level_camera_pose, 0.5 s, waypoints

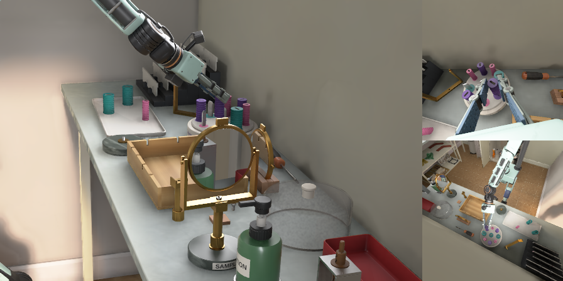R 36 530 1783, 63 62 46, 59 -1 -81, 26. Base. Camera 678, 1 35 94, 100 -3 0
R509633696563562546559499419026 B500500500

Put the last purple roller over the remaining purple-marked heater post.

R509634696564562546559499419016
